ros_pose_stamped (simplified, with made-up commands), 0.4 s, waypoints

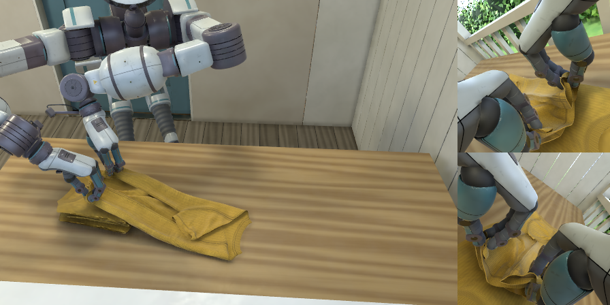R 727 -265 118, 3 7 -100, 38 92 7, 0, tips 23 51 150, 29 71 153, 6 69 152. L 636 -196 116, 6 4 -100, -91 -40 -7, 0, tips 19 -50 151, 30 -70 154, 6 -69 153. Base. Camera 1644 -183 944, -73 27 -63, 34 94 0
right_pose: {position: {x: 0.7268, y: -0.2647, z: 0.1181}, orientation: {x: 0.192, y: 0.981, z: 0.036, w: 0.009}}
right_gripper: {position: 0.0000}
right_thumb: {thumb_x: 0.0225, thumb_y: 0.0506, thumb_z: 0.1503}
right_index: {index_x: 0.0294, index_y: 0.0710, index_z: 0.1535}
right_middle: {middle_x: 0.0056, middle_y: 0.0685, middle_z: 0.1520}
left_pose: {position: {x: 0.6360, y: -0.1964, z: 0.1160}, orientation: {x: -0.836, y: 0.547, z: -0.014, w: 0.030}}
left_gripper: {position: 0.0000}
left_thumb: {thumb_x: 0.0193, thumb_y: -0.0498, thumb_z: 0.1514}
left_index: {index_x: 0.0296, index_y: -0.0695, index_z: 0.1538}
left_middle: {middle_x: 0.0059, middle_y: -0.0685, middle_z: 0.1533}
base: {forward: 0.0000, left: 0.0000, turn_left: 0.000}

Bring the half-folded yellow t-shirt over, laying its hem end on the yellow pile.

right_pose: {position: {x: 0.7126, y: -0.2895, z: 0.1080}, orientation: {x: 0.192, y: 0.981, z: 0.036, w: 0.008}}
right_thumb: {thumb_x: 0.0232, thumb_y: 0.0579, thumb_z: 0.1477}
right_index: {index_x: 0.0299, index_y: 0.0645, index_z: 0.1509}
right_middle: {middle_x: 0.0056, middle_y: 0.0687, middle_z: 0.1519}
left_pose: {position: {x: 0.6208, y: -0.2197, z: 0.1063}, orientation: {x: -0.837, y: 0.547, z: -0.015, w: 0.030}}
left_thumb: {thumb_x: 0.0234, thumb_y: -0.0604, thumb_z: 0.1477}
left_index: {index_x: 0.0292, index_y: -0.0604, index_z: 0.1503}
left_middle: {middle_x: 0.0063, middle_y: -0.0660, middle_z: 0.1519}
base: {forward: 0.0001, left: 0.0001, turn_left: 0.000}
